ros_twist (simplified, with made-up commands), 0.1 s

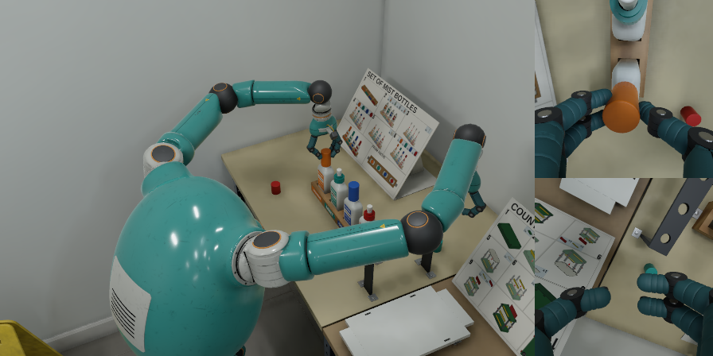R 584 -359 1033, 1 -1 -100, -21 98 -1, 22, tips 0 -20 129, 12 19 131, -12 19 130. L 584 138 961, 6 -2 -100, -95 31 -6, 23, tips 0 20 145, 12 -19 146, -12 -20 146. Base. Camera -435 -943 2078, 45 63 -63, 77 -63 -8

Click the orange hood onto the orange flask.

right_twist: {linear: {x: 0.000, y: 0.000, z: 0.000}, angular: {x: 0.00, y: 0.00, z: 0.00}}
right_gripper: {position: 0.022}
right_thumb: {thumb_x: 0.000, thumb_y: 0.000, thumb_z: 0.000}
right_index: {index_x: 0.000, index_y: 0.000, index_z: 0.000}
right_middle: {middle_x: 0.000, middle_y: 0.000, middle_z: 0.000}
left_twist: {linear: {x: 0.007, y: 0.004, z: 0.046}, angular: {x: 0.00, y: 0.00, z: 0.00}}
left_gripper: {position: 0.008}
left_thumb: {thumb_x: 0.000, thumb_y: 0.000, thumb_z: 0.000}
left_index: {index_x: 0.000, index_y: 0.000, index_z: 0.000}
left_middle: {middle_x: 0.000, middle_y: 0.000, middle_z: 0.000}
cmd_vel: {linear: {x: 0.000, y: 0.000}, angular: {z: 0.00}}
